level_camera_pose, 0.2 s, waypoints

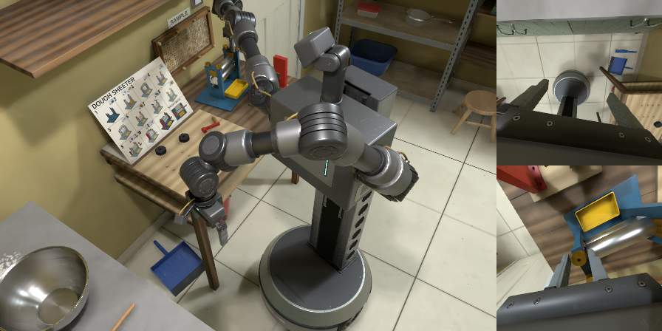R -111 1005 1730, 0 100 0, -66 0 -75, 33. L -148 885 600, 0 100 0, -66 0 76, 110. Base. Camera 1213, -4 73 68, 100 5 0
R472751682500600500434500425033 L463721400500600500434500576110 B500500500

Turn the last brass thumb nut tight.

R472751683500600500478500402033 B501500499
